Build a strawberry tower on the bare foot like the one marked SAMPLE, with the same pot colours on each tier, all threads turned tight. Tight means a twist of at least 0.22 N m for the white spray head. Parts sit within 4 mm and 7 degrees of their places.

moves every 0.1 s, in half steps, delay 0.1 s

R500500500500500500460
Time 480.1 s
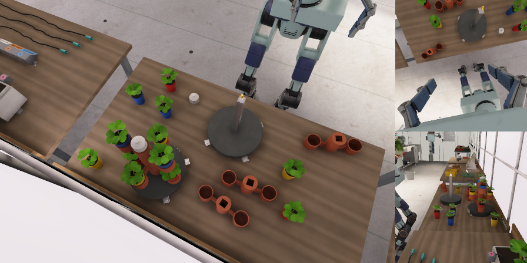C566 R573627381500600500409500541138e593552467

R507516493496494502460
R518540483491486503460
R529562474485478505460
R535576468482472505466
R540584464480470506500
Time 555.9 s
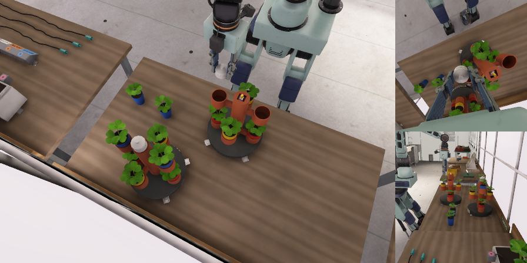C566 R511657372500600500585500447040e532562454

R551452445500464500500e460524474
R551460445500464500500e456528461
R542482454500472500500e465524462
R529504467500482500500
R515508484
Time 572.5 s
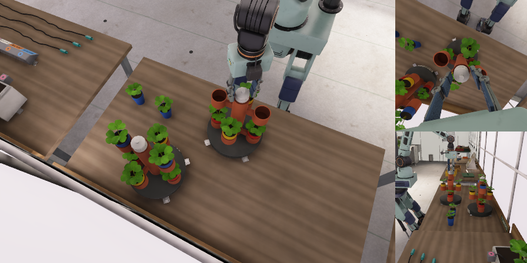C566 R524660353501600499596499530054e557555427

R502500501497392501500e487502508
R502498501498392499500
R497500501500392500500
R501500498499392502500
R501500498499392502500
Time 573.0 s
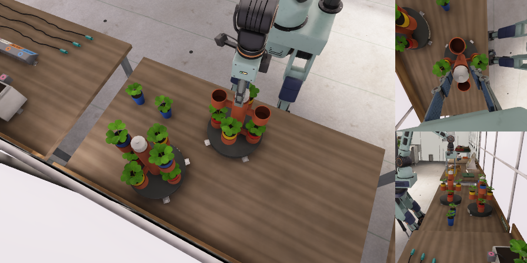C566 R524661353501600499525501597054e554556428

R499500502500392500500
R499500502500390500500
R500500500500392500500e483502508
R501500498499390502500
R498500499499394502500
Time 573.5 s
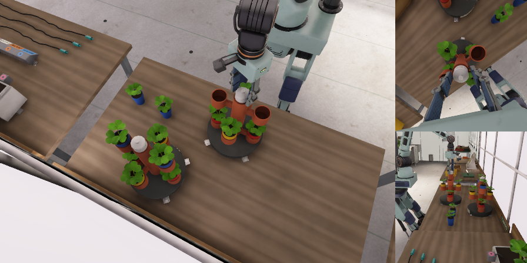C566 R524661353501600499431501572054e551556429

R500500500500394500500
R500500500500392500500
R500500500500390500500e476506511
R500500500499392502500
R500500500500392500500
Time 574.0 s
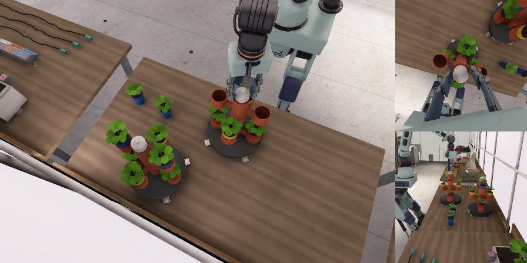C566 R524661353501600499402501480054e547557431

R502500501500392500500
R500502500500392500500e468510512
R500500500499392502500
R498500499498394499500
R500500500500392500500e455520514
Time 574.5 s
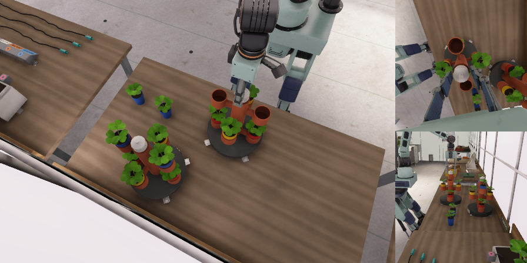C566 R524661353500600499466499406054e539560434

R500500500499394502500
R500500500499392502500
R500500500500392500500
R498500499500392500500
R500500500500392500500
